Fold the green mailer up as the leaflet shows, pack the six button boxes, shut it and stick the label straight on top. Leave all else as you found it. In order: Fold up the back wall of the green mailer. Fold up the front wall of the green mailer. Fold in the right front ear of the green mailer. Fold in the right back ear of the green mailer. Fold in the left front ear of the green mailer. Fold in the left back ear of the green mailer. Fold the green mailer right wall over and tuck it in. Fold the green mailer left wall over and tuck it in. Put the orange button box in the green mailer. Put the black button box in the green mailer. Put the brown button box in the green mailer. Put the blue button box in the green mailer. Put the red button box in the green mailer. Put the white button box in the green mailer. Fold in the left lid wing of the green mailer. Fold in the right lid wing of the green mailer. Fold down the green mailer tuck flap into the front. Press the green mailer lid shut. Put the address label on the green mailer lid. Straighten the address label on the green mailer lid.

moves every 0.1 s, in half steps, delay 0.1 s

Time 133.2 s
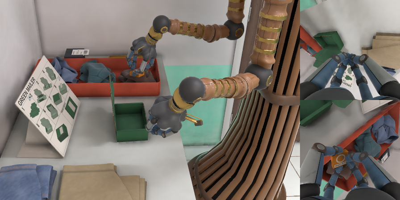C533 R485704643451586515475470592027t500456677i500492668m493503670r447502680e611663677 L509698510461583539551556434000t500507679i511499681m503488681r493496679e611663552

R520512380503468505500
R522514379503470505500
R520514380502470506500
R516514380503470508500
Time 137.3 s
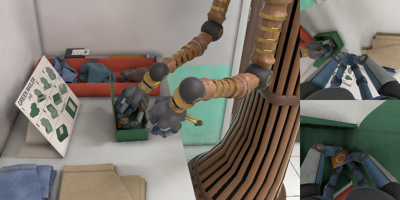C533 R471734577438578487432455557027t500456677i500492668m492503670r447502680e582660663 L509698510461583539551556434000t500507679i511499681m503488681r493496679e611663552

hold
hold
hold
hold
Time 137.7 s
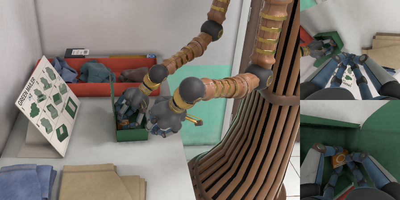C533 R471735577438578487432455557027t500456677i500492668m493503670r447502680e582660663 L509698510461583540551556434000t500507679i511499681m503488681r493496679e611663552

hold
R503498501
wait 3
Rt500485500r493500500
Rt500483500r489500500
Rt500483499r488500500
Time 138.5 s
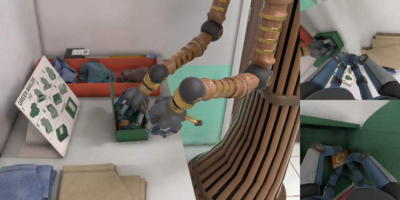C533 R471735576438578487431455557030t500454677i500492668m493503670r446502680e582660663 L509698510461583540551556434000t500507679i511499681m503488681r493496679e611663552

Rt500492500r495500499
Rt500499501r501499499
Rt500502502r504499499
hold
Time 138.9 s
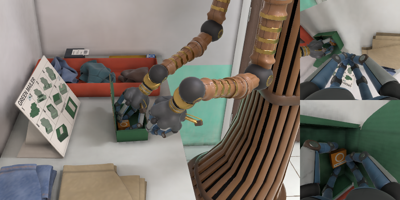C533 R471735576438578487431455557046t500438678i500492668m493503670r438501679e582660663 L509698510461583540551556434000t500507679i511499681m503488681r493496679e611663552

Rr502499500
hold
hold
R507468503
R516440506
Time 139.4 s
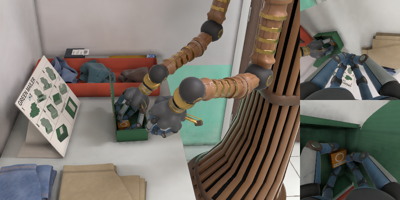C533 R472735576438578487431455557044t500440679i500492668m492503670r440500679e582660663 L509698510461583540551556434000t500507679i511499681m503488681r493496679e611663552

R544428529499500498500
R572426553500500496500
R577426572501500494500
R567432586501502494500
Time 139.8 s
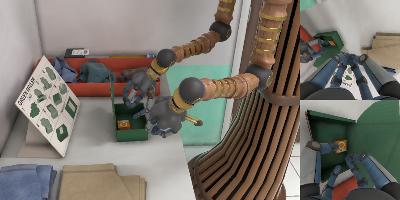C533 R483718584441579486430457557044t500440679i500492668m493503670r441500679e594662669 L509698510461583540551556434000t500507679i511499681m503488681r493496679e611663552

R540448603502502492500
R513464617502502489500
R494474627501502487500
R483480630501502487500
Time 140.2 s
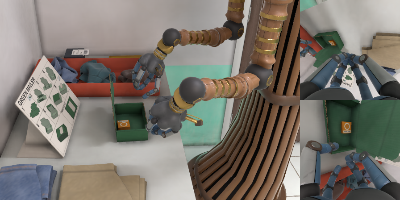C533 R490708608446583487427462558044t500440679i500492668m493503670r441500679e611663677 L509698510460583540551556434000t500507679i511499681m503488681r493496679e611663552

R480482629502502489500
R482484631502504489500
R480484629501504490500
R478484628502502489500
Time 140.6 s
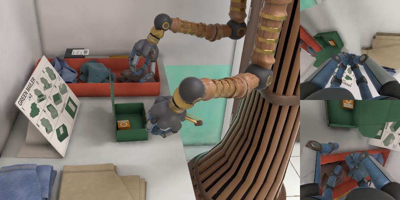C533 R485704636453588488425468558044t500440679i500492668m493503670r441500679e615663678 L509698510461583540551556434000t500507679i511499681m503488681r493496679e611663552

R473486629502502489500
R468488628501502487500
R464492625501502487500
R457494622501502490500
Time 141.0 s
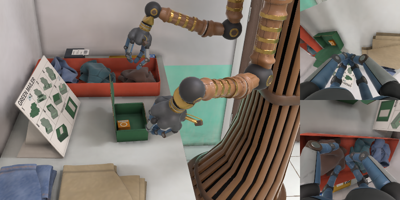C533 R480702661460591489424474559044t500440679i500492668m492503670r440500679e609663679 L509698510460583540551556434000t500507679i511499681m503488681r493496679e611663552

R452496621502502492500
R448496619502502492500
R448498619501504490500
R447498617501504490500
